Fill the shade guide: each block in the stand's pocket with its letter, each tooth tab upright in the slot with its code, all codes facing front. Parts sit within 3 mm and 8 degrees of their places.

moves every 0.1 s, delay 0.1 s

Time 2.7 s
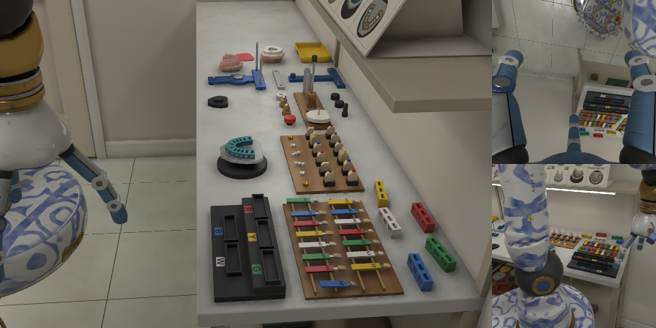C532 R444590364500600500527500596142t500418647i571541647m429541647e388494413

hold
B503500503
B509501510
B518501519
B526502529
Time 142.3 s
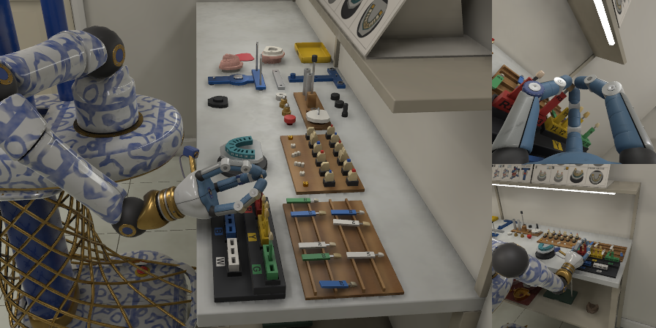C532 R505621437591460494477462410007t500488647i508505645m489508647e395584443

hold
hold
R500495500
R500490501e496493502
R500491501e495495502
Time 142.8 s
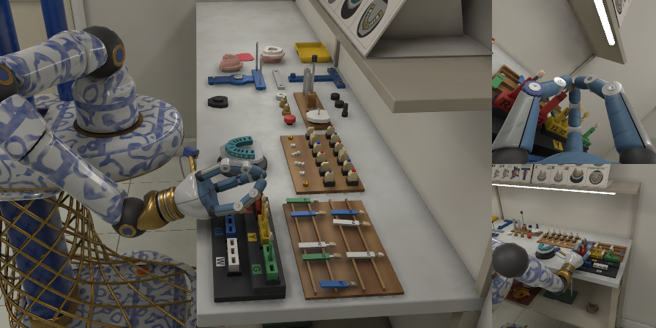C532 R505620437591460494477462410007t500488647i508505645m489508647e395583443

hold
hold
hold
hold
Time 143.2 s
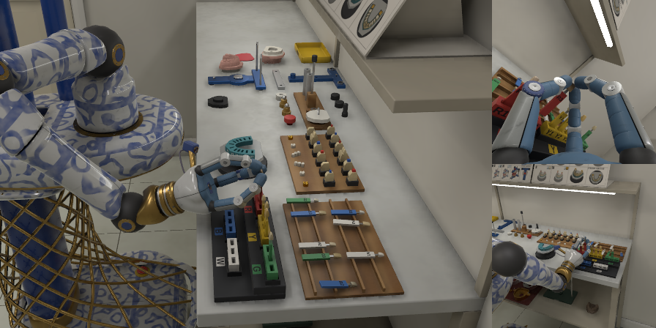C532 R505618437591460494477462410007t500488647i508505645m489508647e394582443

hold
R500499499
hold
R501499500m502496498
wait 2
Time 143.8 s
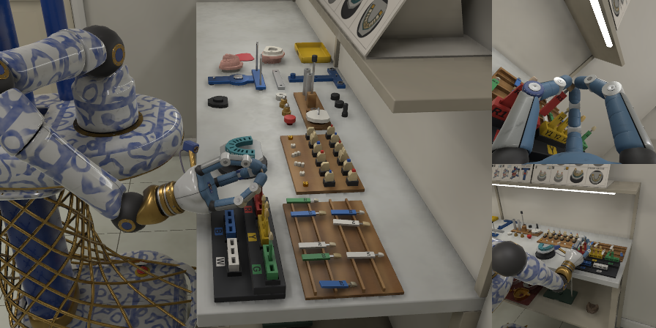C532 R505618437591460494477462410007t500488647i508505645m489507647e394582443

R499503500501498500500
R499506500502497500500
R499506500502497500500
R500504500
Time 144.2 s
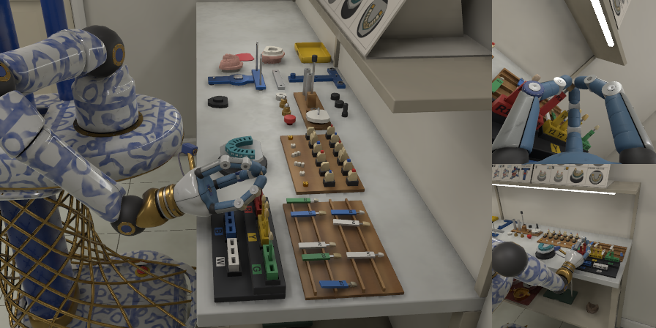C532 R505620437592460496480464409007t500488647i508505645m488507646e395583443

R500502500
R500502500
R500503500
R500503500
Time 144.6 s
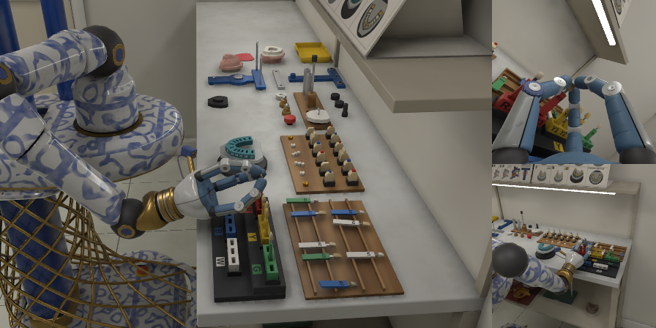C532 R505621437592460496480464409007t500488647i508505645m488507646e395584443

hold
hold
hold
R500504500t500501499m501498499
R500508500t500501500m501500500
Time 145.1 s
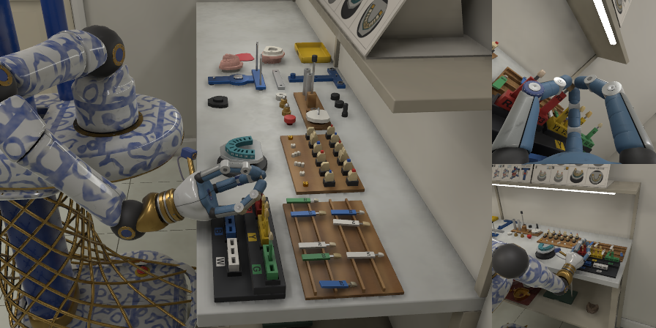C532 R505621437592460496480464409007t500488647i508505645m488507647e395585443

R500507500t500499500i501501500m499500500
R500504500t500498500i502501500m498501500
Rt500497500i503502500m498501500
Rt500497500i503502500m497501500
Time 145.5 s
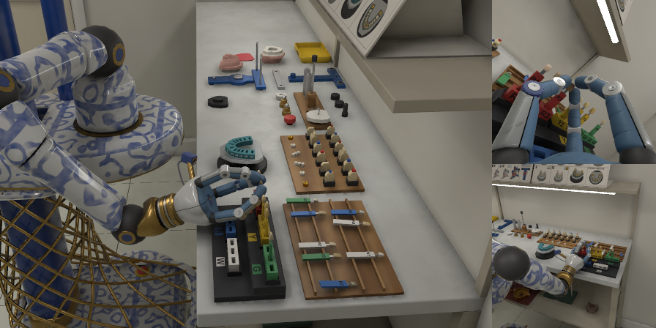C532 R505624437592460496480464409011t500486647i509505645m487508647e396587442

Rm499501500
hold
hold
hold
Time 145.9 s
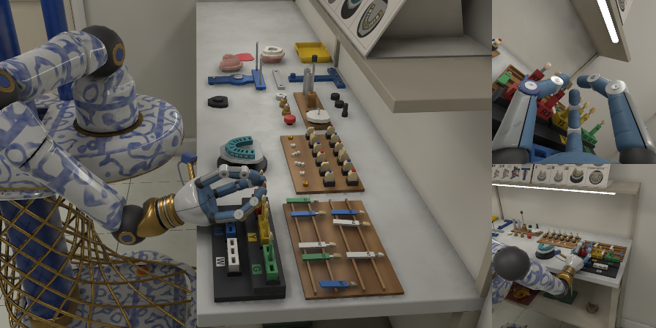C532 R505624437592460496480464409015t500484647i512507645m485509647e396587442

R496501500
R492499500
R492491499500499503500t500499500
R496482496500498508500t500501500i503501502m500499500
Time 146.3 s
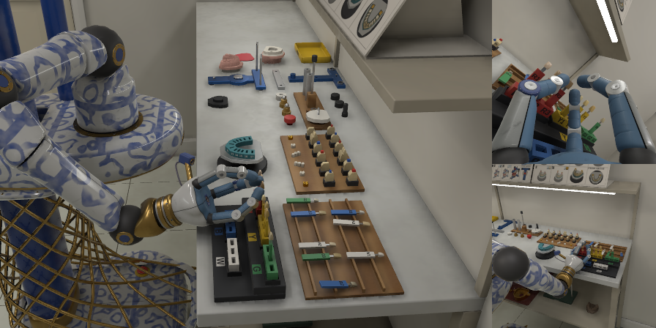C532 R503624437592460496481464409015t500484647i512507645m485509647e394584443

R503477493499496514500i502501502m501498500
R510476489497494521500
R520479485497493526500
R529485483496493529500
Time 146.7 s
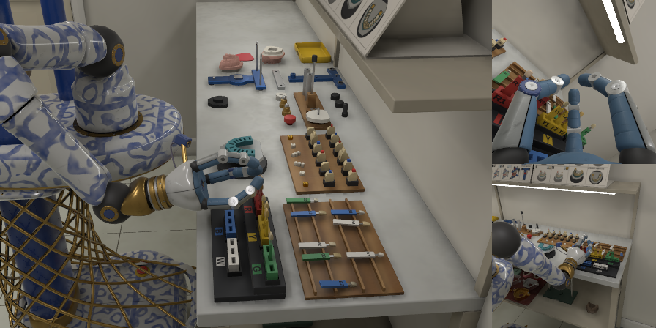C532 R505615433599484504497459409015t500485647i514508647m486508647e399557450

R535494482495495531500
R537501481495497532500
R536510482495499532500
R535518483495501532500
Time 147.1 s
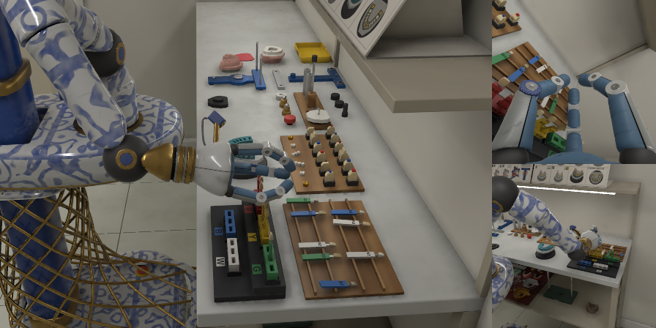C532 R520615426595528511523458412015t500485647i514508647m486508647e419540459

R534527483495503532500
R533533484495504531500
R529535485495505528500
R524533487496506524500
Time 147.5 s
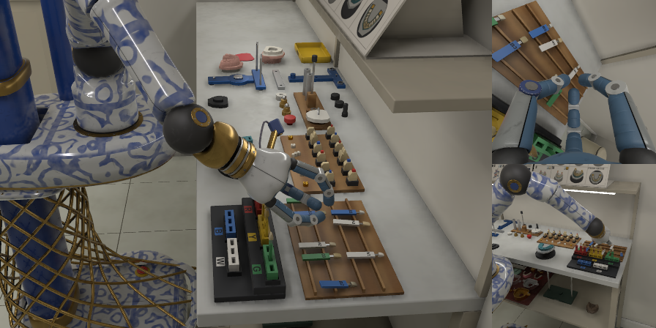C532 R534628419574567506537466414015t500485647i514508647m487507647e445540464

R517527491497505519500
R512521494497504514500
R506513497498502508500
R501506499499501504500
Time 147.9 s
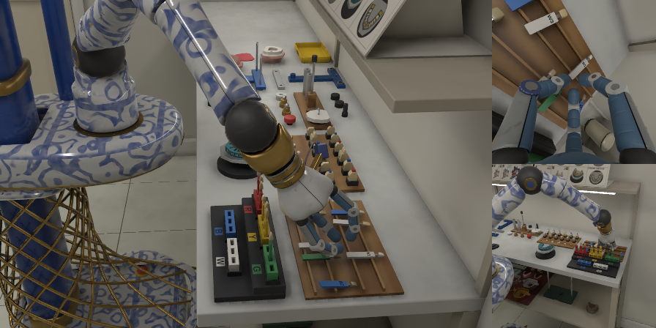C532 R540638415556583499539472412015t500485647i514508647m487507647e459545468

hold
hold
hold
hold
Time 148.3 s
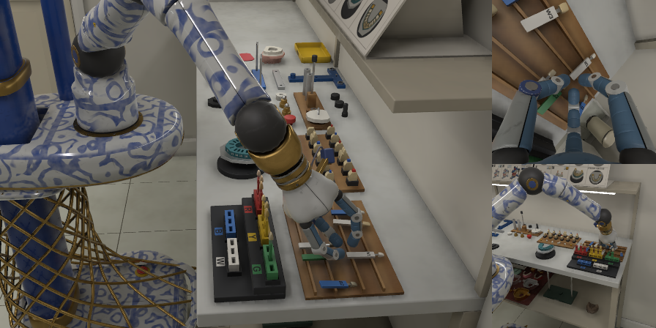C532 R540639415555584498539473412015t500485647i514508647m487507647e460545469

R499501500
R499502500
hold
hold
hold
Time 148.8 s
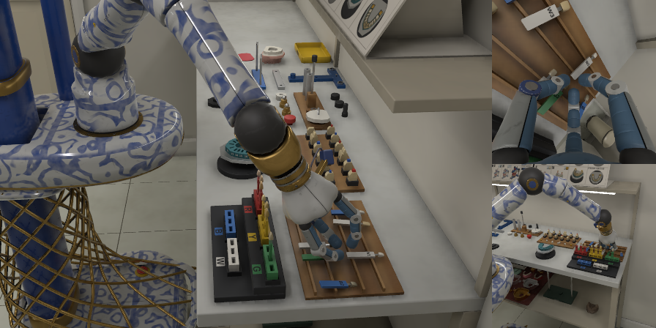C532 R540639415555584498539473412015t500485647i514508647m487507647e460545468

R500503500501500503500
R501507500501500505500
R501510500500500505500
R500510500
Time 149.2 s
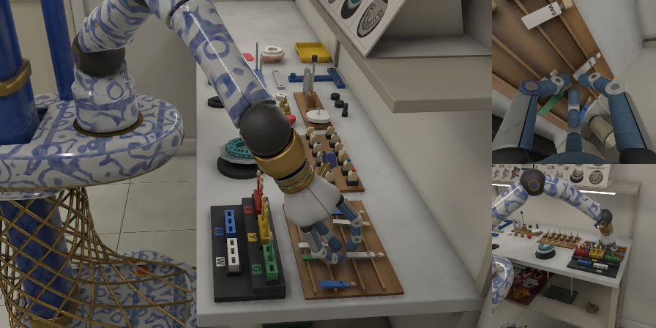C532 R540642415550587499541476412015t500485647i514508647m487507647e463547469

R500505500
R500502501500500501500
Rt500502500i497498500m503499500
R500501500i497498499m503498499
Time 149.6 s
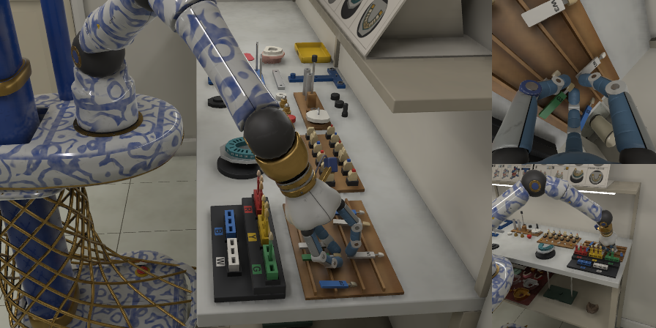C532 R540643415549587499541476412014t500486646i514508647m487508647e464548469

Rt500502499i496497498m504497498
Rt500503499i495497498
Ri496498499
Ri498499499
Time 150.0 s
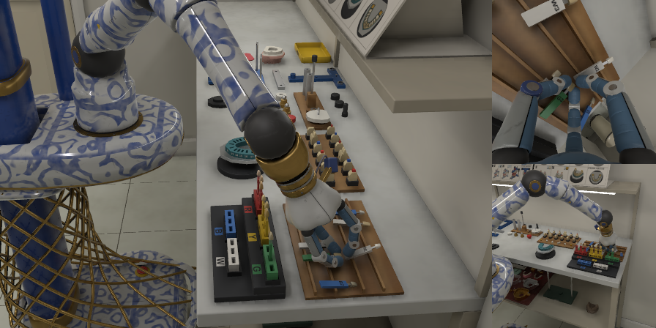C532 R540643415549587499541476412008t500487646i509505645m489507646e464548469

hold
hold
hold
hold
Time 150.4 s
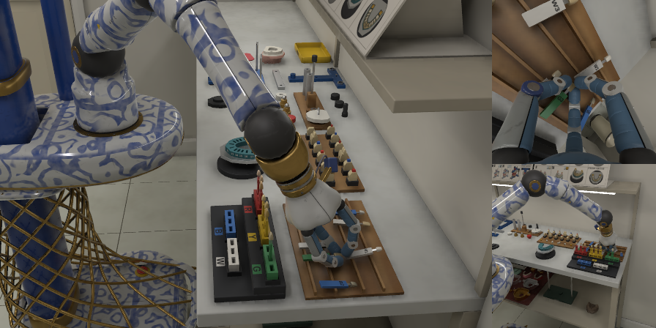C532 R540643415549587499541476412008t500488646i508505645m489507646e464548469

R500494499500499498500
R498488498500498497500
R495484496501495494500
R493483493503492490500m502497499
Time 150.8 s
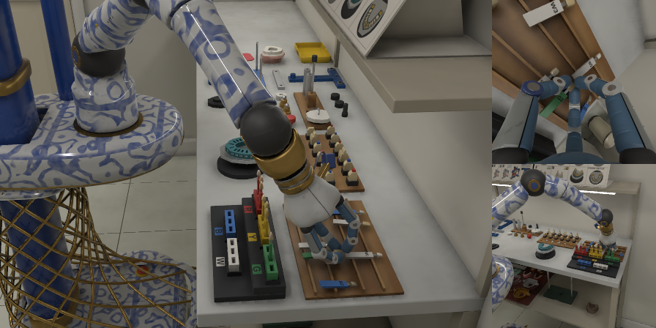C532 R539639414553585501543474413008t500487646i508505645m489507646e461546468

R490481491504490487500m501497499
R488481490504489485500
R487481490505489484500
R487482489506490483500
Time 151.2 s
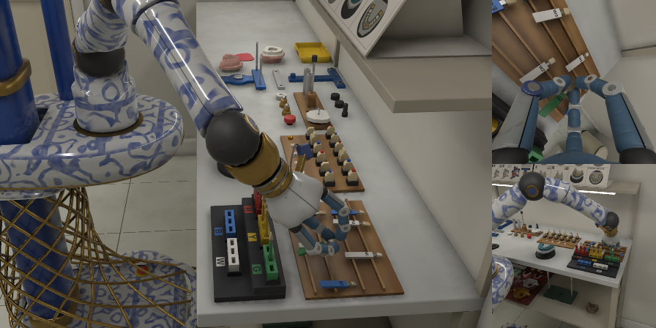C532 R535631411568572515550470419008t500487646i508505645m488507646e449548459

R486483489506491483500
R486484489506492482500
R487485489507493482500
R488485489508494481500
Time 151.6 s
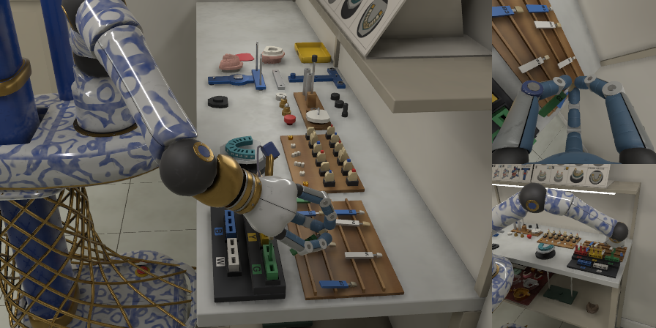C532 R530623406581552528551464422008t500487646i508505645m488507646e439556451

R488486490508496481500
R488488490508498481500
R488490491508499481500
R488491491508501481500
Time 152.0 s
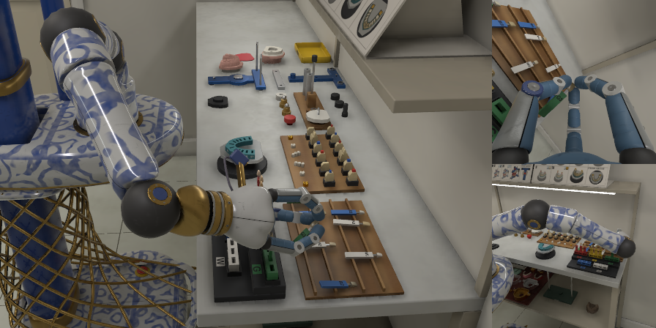C532 R525617403590526536544459420008t500487646i508505645m488507646e431567444

R487493492507503481500
R487495493507504481500
R486498493507505481500
R486499494507507482500
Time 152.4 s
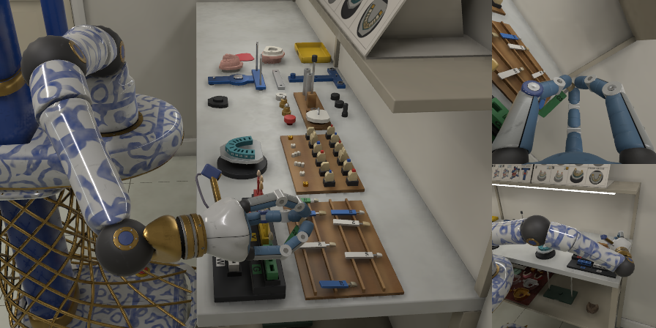C532 R519614399595497532528458414008t500487646i508505645m488507646e423576441

R485501495506508482500
R485504496506509483500
R486506497505510483500
R487507499504510484500
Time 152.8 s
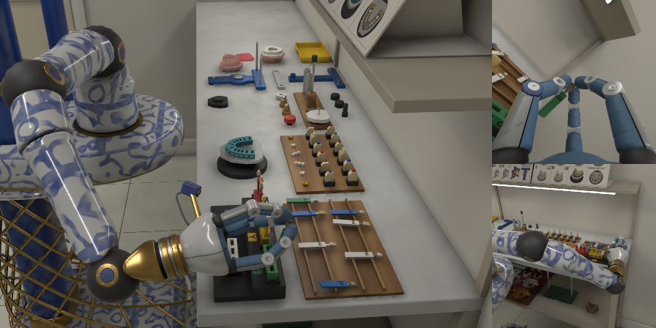C532 R513614397594471518505461408008t500487646i508505645m488507646e414585439

R489509501504510485500
R492510502503510486500
R495509502502509489500
R496506502501506492500
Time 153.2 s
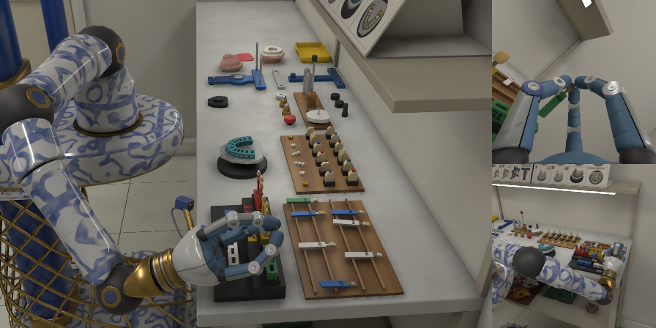C532 R509618396588453503485466407008t500487646i508505645m488507646e409595439

R498503502501503495500
hold
hold
hold
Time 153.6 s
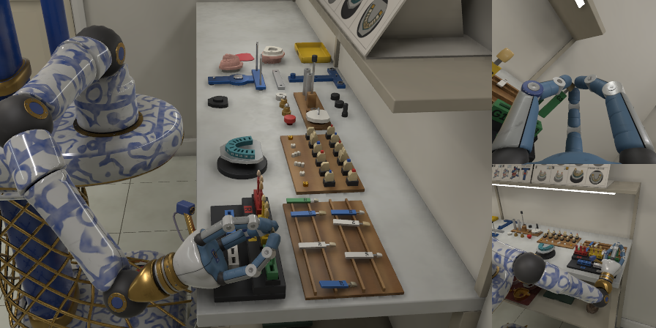C532 R508618397586449500481467408008t500487646i508505645m488507646e408598439

Rm502499500
R501500501
hold
Rm503497498
hold
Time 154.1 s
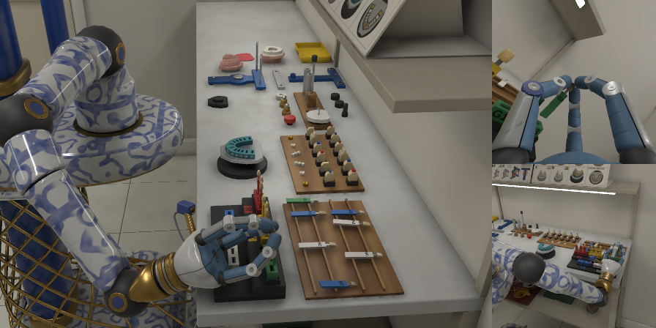C532 R509618397586449500481467408008t500488646i508505645m488508647e409598439

hold
R500500501500502501500
R500501501501504501500
R499502501501505501500
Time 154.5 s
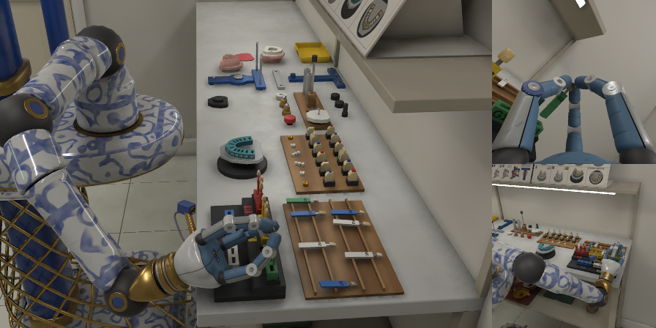C532 R509618397586450498479467408008t500488646i508505645m489507647e407597439

R500502501501505502500
R500501502501504502500
R500502501501504501500
hold
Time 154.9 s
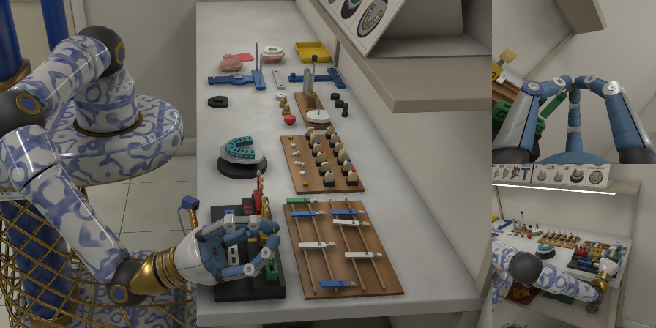C532 R509619398587452492474468409008t500488646i508505645m489507647e405596439

R500502500
R500502500
R500503500
R500503500
